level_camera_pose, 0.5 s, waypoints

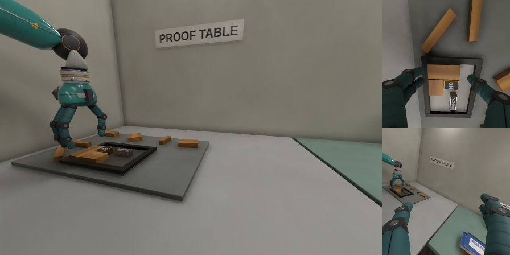R 338 -173 -87, -22 7 97, 92 -33 23, 126, tips 0 -75 146, 12 74 147, -12 74 147. L -301 121 395, 0 100 1, 28 -1 96, 82, tips 0 50 146, 12 -49 146, -12 -50 147. Base. Head 46 13. Camera 1095, 0 23 97, 100 0 0
R584457228478507597592467523126t500500500i500500500m500500500 L425530349500600501528499596082t500500500i500500500m500500500 B500500500 E500500

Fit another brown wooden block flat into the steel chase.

L419527374494597521532482593048t500484500i500520500m500520500
